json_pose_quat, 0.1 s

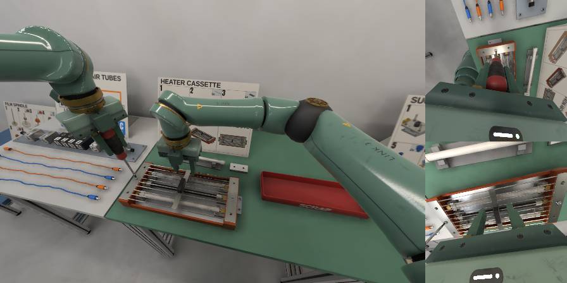R 454 42 100, -1 0 -100, -30 -95 0, 45. L 477 214 202, 0 -1 -100, 74 -67 0, 29. Base. Head -8 43. Camera 172 -11 473, 73 -10 -68, -13 -99 0
{"right": {"position": [0.454, 0.042, 0.100], "rotation": [0.001, -0.988, 0.153, 0.003], "gripper": 0.045}, "left": {"position": [0.477, 0.214, 0.202], "rotation": [0.002, 0.915, 0.404, -0.003], "gripper": 0.029}, "base": [0.000, 0.000, 0.000], "head": [-0.132, 0.746]}

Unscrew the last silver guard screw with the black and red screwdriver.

{"left": {"position": [0.476, 0.214, 0.203], "rotation": [0.002, 0.986, 0.165, -0.001], "gripper": 0.000}, "head": [-0.129, 0.746]}
